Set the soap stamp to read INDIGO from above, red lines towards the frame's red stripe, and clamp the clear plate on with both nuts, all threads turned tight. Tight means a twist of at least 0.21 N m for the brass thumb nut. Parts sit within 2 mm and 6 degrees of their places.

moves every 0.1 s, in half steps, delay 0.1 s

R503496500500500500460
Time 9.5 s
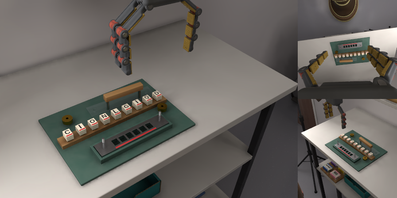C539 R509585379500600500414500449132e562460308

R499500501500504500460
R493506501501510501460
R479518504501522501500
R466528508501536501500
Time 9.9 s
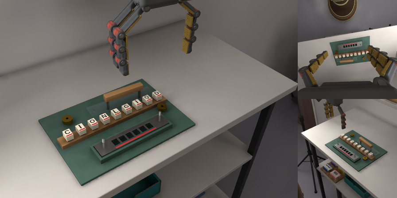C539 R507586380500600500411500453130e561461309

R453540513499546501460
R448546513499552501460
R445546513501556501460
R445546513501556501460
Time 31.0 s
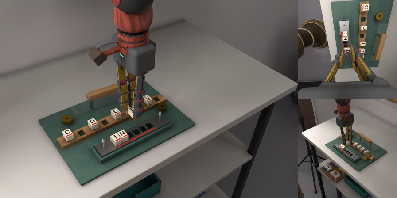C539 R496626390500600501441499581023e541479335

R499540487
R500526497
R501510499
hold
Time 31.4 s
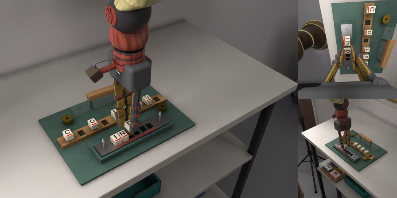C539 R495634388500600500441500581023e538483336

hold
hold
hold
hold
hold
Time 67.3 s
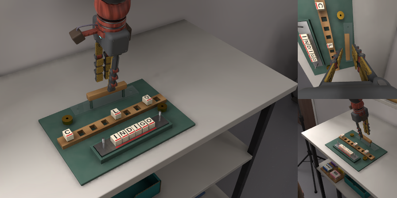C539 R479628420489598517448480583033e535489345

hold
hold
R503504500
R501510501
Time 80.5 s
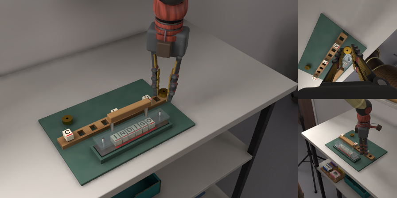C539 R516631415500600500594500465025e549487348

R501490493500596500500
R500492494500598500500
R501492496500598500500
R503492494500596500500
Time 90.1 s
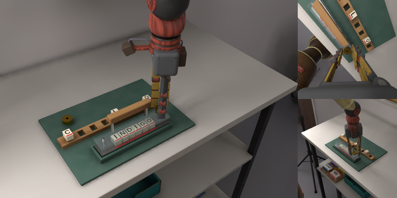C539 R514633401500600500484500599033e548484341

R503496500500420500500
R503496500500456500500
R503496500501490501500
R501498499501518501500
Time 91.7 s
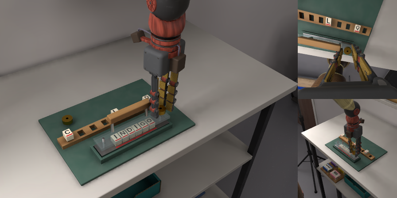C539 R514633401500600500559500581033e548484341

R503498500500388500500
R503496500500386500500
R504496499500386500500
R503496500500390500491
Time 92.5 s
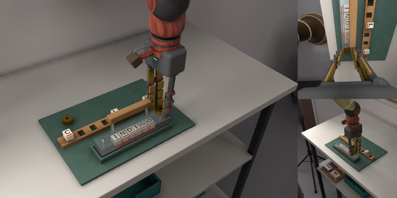C539 R514634401500600500438500579031e548484341

hold
R503496500500500500495
hold
hold
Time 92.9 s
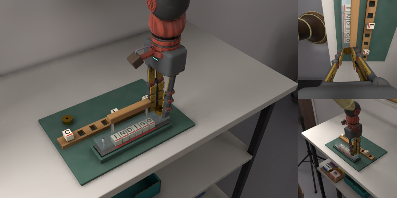C539 R514634401500600500437500578026e548484341

R501496499501510501500
R501496499501526501500
R501496499500560500500
R501496499500594500500
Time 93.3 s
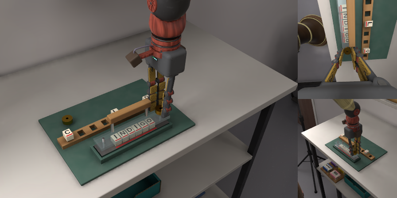C539 R514634401500600500448500586026e548484341

R501496499499610501500
R501496499500614503500
R501496499501616501500
R501496499500610500510
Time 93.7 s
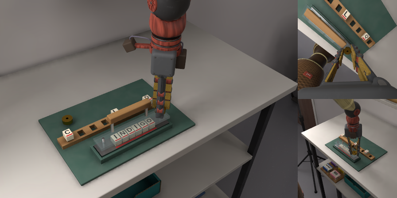C539 R514634401500600500524500597026e548484341

R501496499500580500507
R503496500500546500500
R503496500500510500500
R503496500500482500500
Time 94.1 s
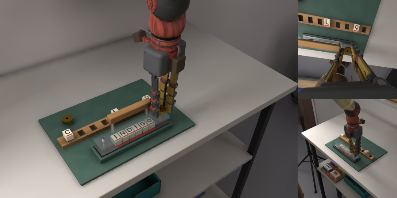C539 R514634401500600500568500573026e548484341

R501498499500440500500
R501498499500406500500
R503496497500388500500
R504496499500386500500
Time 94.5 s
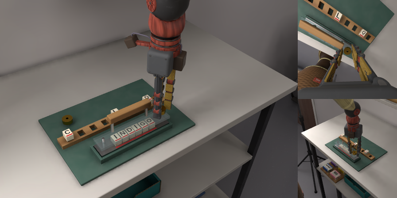C539 R514634401500600500525500597033e548484341

R504496499500386500500
R503498500500390500490
R503498500500418500500
R501498499500454500500
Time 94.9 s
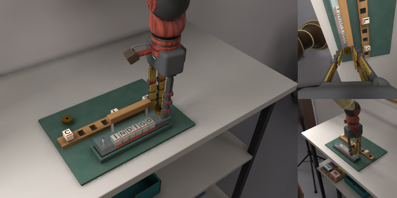C539 R514633401500600500448500586033e548484341

R501496499500490500500
R501496499500518500500
R503496500501560501500
R503496500501594501500
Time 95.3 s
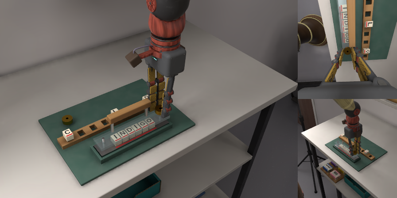C539 R514634401500600500447500585026e548484341

R503496500500612500496
R503496500499616501500
R503496500500616500500
R503496500500608500510
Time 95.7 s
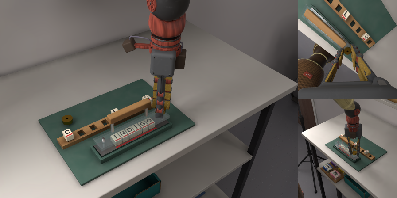C539 R514634401500600500525500597026e548484341

R501496499500580500507
R503496500500546500500
R503496500500510500500
R503496500500482500500
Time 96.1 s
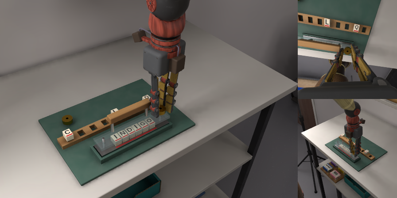C539 R514634401500600500568500574028e548484341

R503498497500442500500
R503498497500406500500
R503498497500388500500
R503496500501384501500
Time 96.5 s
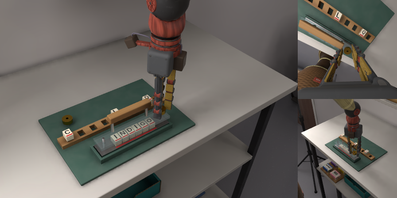C539 R514634401500600500525500597033e548484341

R503496500500384500500
R503496500500392500490
R501498499500420500500
R501498499500454500500
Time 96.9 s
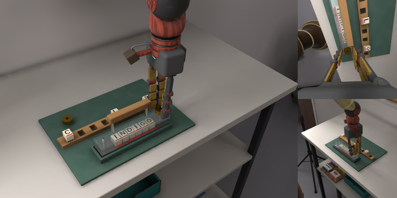C539 R514633401500600500449500586033e548484341

R501496499500490500500
R503496500500518500500
R504496499500558500500
R503498500500594500500
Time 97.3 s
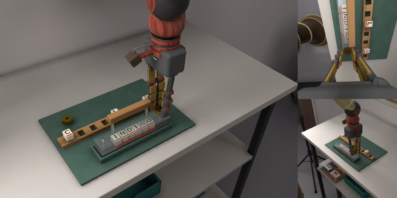C539 R514633401500600500448500585026e548484341

R503498500500612500500
R503498497501616501496
R503498497501616501500
R503498497500608500510
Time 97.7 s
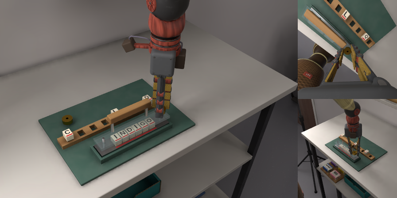C539 R514634401500600500525500597026e548484341

R503498497500580500507
R504498499500546500500
R504498499500512500500
R503498497500482500500
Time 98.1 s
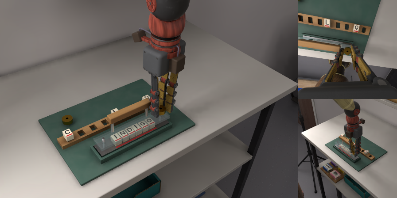C539 R514634401500600500568500574026e548484341

R501496499500440500500
R503496500500404500500
R503496500500388500500
R503498500500386500500
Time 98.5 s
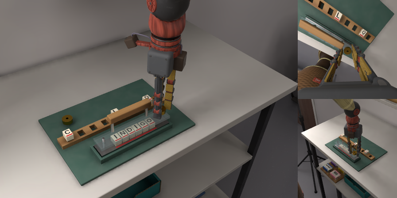C539 R514634401500600500525500597033e548484341

R503496500500386500500
R503496500500390500490
R501496499500420500500
R501496499500454500500
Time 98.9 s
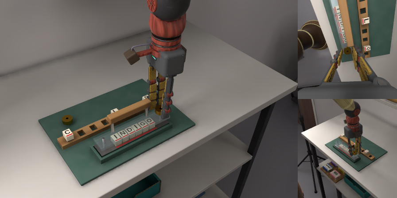C539 R514634401500600500449500586033e548484341

R501498499500490500500
R503498500500518500500
R504498499500558500500
R504498499500594500500
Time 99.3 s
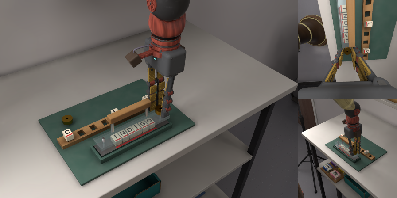C539 R514634401500600500448500585026e548484341

R504498499500612500497
R503498497500616500497
R503498497500616500497
R503498497499610501507
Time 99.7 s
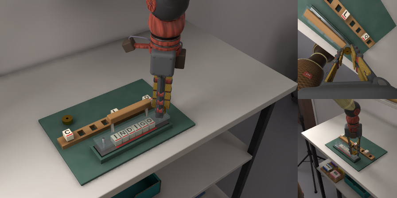C539 R514634401500600500525500597026e548484341

R503498497499580501500
R503498497500546500500
R503498497500510500500
R503498497500482500500
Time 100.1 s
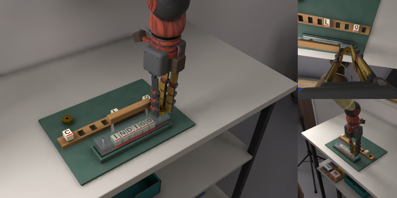C539 R514634401500600500568500573026e548484341

R503496500500440500500
R501496501500406500500
R501496501500388500500
R501496499500384500500
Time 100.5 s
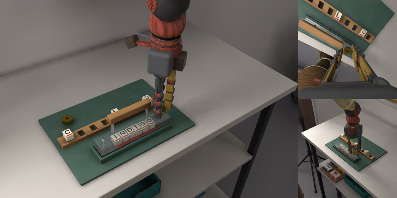C539 R514634401500600500525500597033e548484341

R501496499500384500500
R501496499500392500490
R503498500501420501500
R503498500501452501500
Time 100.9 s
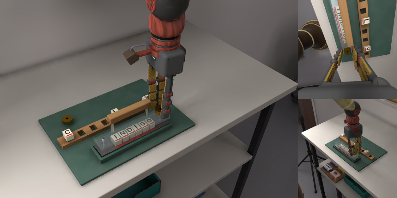C539 R514634401500600500449500586033e548484341

R504496499500480500500
hold
hold
hold
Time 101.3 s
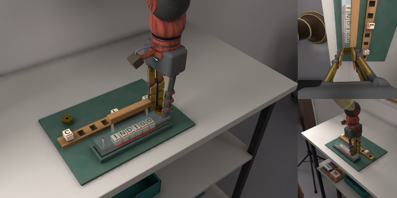C539 R514634401500600500437500578026e548484341

hold
R501498499500500500496
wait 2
R501498499500510500500
R501498499500526500500
R501498499500560500500
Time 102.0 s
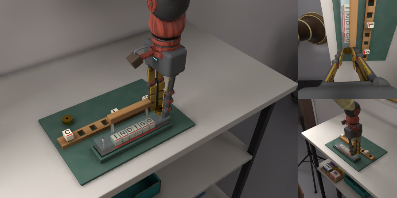C539 R514634401500600500441500581026e548484341

R501498499500592503500
R501498499500610503500
R501498499500614500500
R501498499500616500500
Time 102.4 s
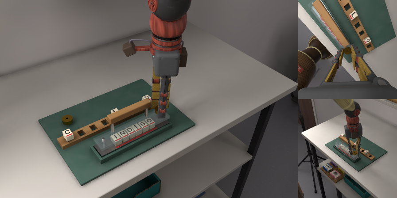C539 R514634401500600500504500600026e548484341

R501498499500610500510
R501498499500580500507
R501498499500546500500
R501498499501512501500
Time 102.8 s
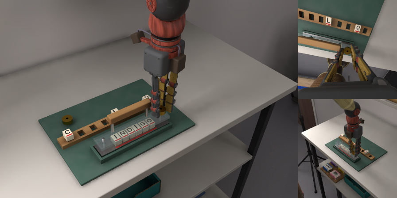C539 R514634401500600500565500576026e548484341

R501496499501482501500
R503496500500440500500
R503496500500406500500
R503498500500388500500
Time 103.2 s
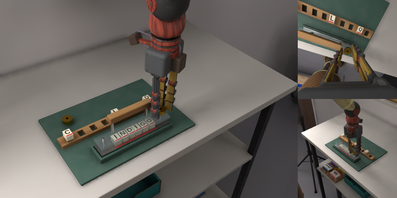C539 R514634401500600500544500590033e548484341

R503496500500384500500
R504496499500384500500
R503496500500392500490
R501498499500420500500
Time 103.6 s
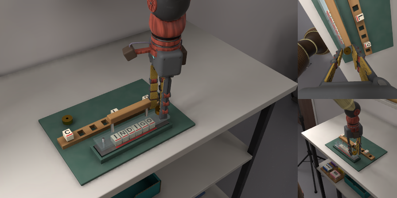C539 R514634401500600500464500593033e548484341

R501498499500454500500
R501496499500490500500
R503496500500518500500
R503496500500558500500
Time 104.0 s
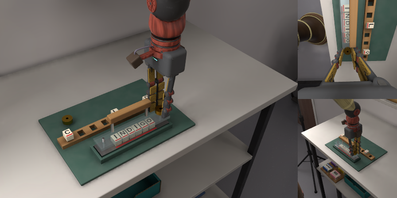C539 R514634401500600500441500581026e548484341

R503496500500594500500
R503496500500612500496
R503496500501616501500
R503496500501616501500
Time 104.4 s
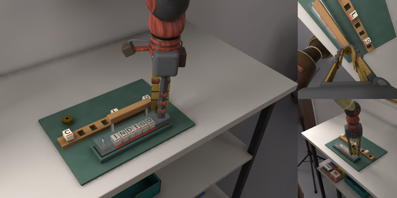C539 R514634401500600500504500600026e548485341

R503496500500610500510
R503496500500580500507
R501496499500544500500
R503496497500510500500
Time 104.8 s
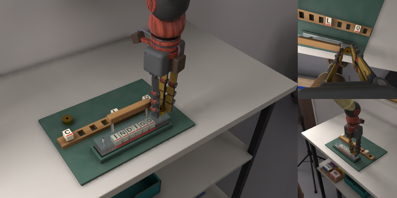C539 R514634401500600500565500576028e548484341

R503498497500482500500
R503498500500442500500
R503498500500406500500
R503496500500388500500
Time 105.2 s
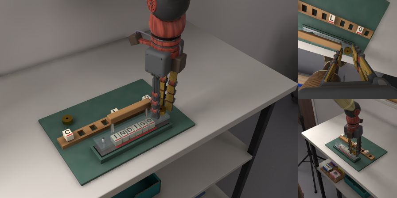C539 R514634401500600500545500590033e548484341

R503496497500384500500
R501496499500384500500
R503498500500392500490
R503498500500420500500
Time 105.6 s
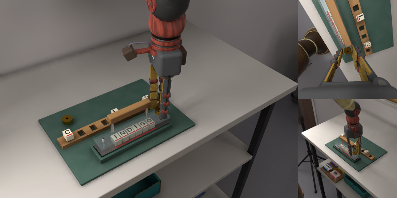C539 R514634401500600500464500593033e548484341

R503496500500454500500
R501496499501490501500
R501496499501518501500
R503498497500560500500
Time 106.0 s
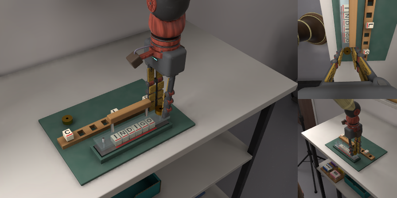C539 R514634401500600500441500581027e548484341

R504498499500594500500
R504498499500612500500
R504498499499614501497
R504498499499616501497
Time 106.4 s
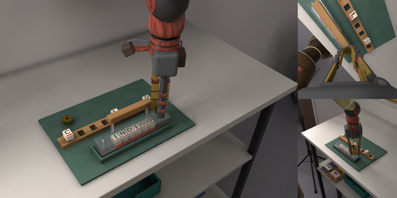C539 R513634401500600500504500600025e548484341

R504498499500610500507
R503498497500580500500
R504496496500546500500
R504496496500512500500
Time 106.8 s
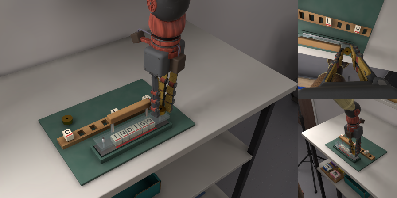C539 R514634401500600500565500576025e548484341

R503498497500482500500
R501498499500440500500
R503498500500404500500
R503496500500388500500
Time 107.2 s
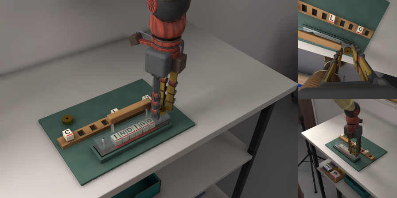C539 R514634401500600500544500590033e548484341

R503496500500386500500
R503496500501386499500
R503498500501390499491
R501498499500420500500
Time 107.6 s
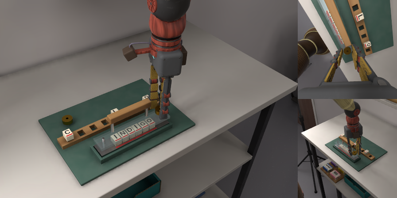C539 R514634401500600500464500593033e548484341

R501496499500454500500
R503496500500490500500
R503496500500518500500
R501496499499560501495
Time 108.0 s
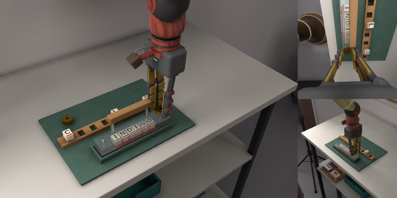C539 R514634401500600500441500581026e548484341

R501496499499594501500
R501496499500612500500
R501496499500614500500
R501496499500614500500
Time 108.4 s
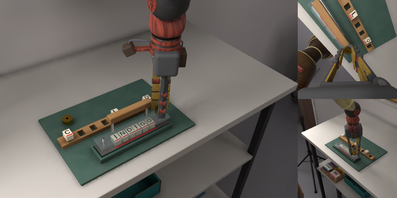C539 R514634401500600500504500600025e548485341

R501496499501610501510
R501496499501582501507
R501496499500546500500
R503496500500510500500
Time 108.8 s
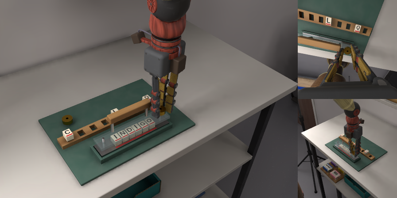C539 R514634401500600500565500576025e548484341

R503496500500482500500
R501498499500440500500
R501498499500406500500
R503498500500388500500
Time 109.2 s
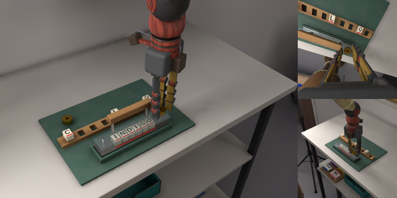C539 R514634401500600500544500590033e548484341

R503496500500386500500
R504496499500386500500
R501496499500390500490
R501498499500418500500
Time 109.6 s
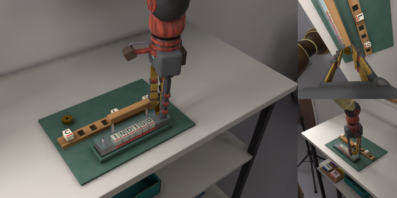C539 R514634401500600500464500593033e548484341

R503498500500452500500
R503496500500480500500
hold
hold
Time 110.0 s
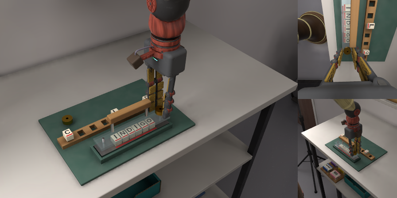C539 R514634401500600500437500578028e548485342

hold
hold
R501498499500500500496
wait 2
R501498499501510501500
R503498500501526501500
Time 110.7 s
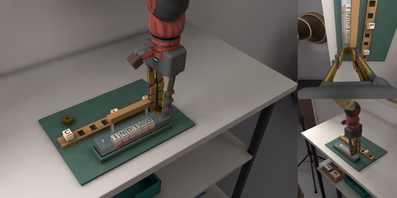C539 R514634401500600500438500578026e548485341

R501498499500560500500
R501498499499594501500
R501498499499612501500
R503498500500614500500
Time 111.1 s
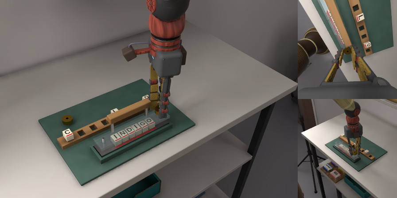C539 R514634401500600500483500599026e548485341

R503498500500614500500
R504498499500610500510
R504498499501580501507
R503498497500544500500
